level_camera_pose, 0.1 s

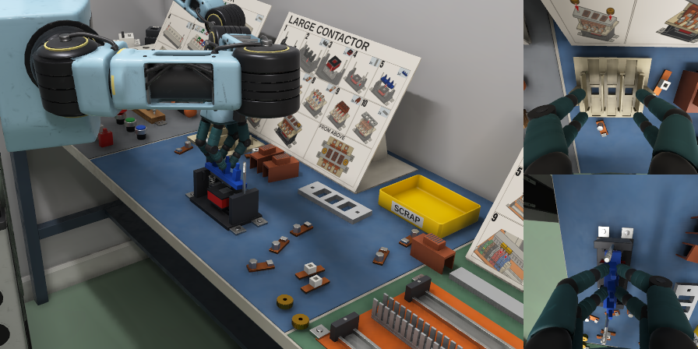R -63 579 1158, -7 99 -7, 76 10 64, 5, tips 19 -8 130, 19 14 130, -19 12 131, -19 -10 130. L -68 612 1446, 0 100 0, 60 0 -80, 66, tips 19 41 131, 19 -41 131, -19 -41 131, -19 41 131. Base. Camera 681, 1 47 88, 100 -3 0
R484645539493599493576510564005t500500500i500500500m500500500r500500500 L483653611500600500560500420066t500500500i500500500m500500500r500500500 B500500500

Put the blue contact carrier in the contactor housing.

R484646539500600498577501564000t500521487i500466478m500464474r500535475 L483653611500600500560500420067t500501500
